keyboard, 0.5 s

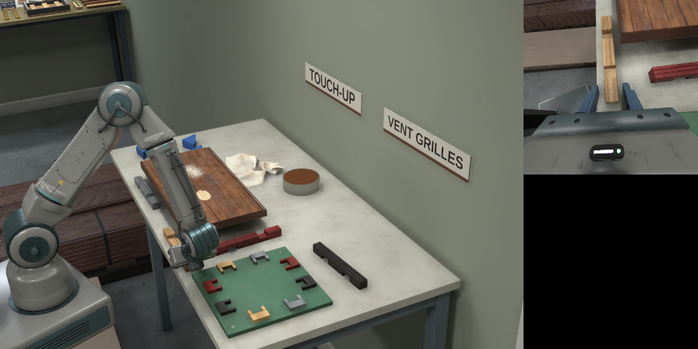R -245 972 1436, -28 71 65, 92 0 40, 44. Base. Camera 993, -2 45 89, 100 5 0

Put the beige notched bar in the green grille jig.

> a23 w50 k9 l4
